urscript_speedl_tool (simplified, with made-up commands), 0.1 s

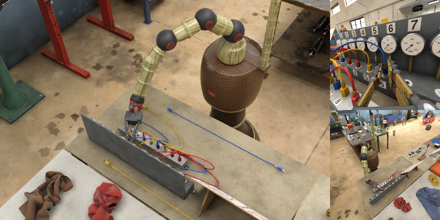R -286 1694 1240, -12 10 -99, -99 2 12, 17. Base. Camera 1792, -4 76 65, 100 6 0

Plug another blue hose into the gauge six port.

speedl(in_tool([-0.043, 0.002, 0.005, 0.00, 0.00, 0.00]), a=5)
rq_move(255)
set_base([0.000, 0.000, 0.00])
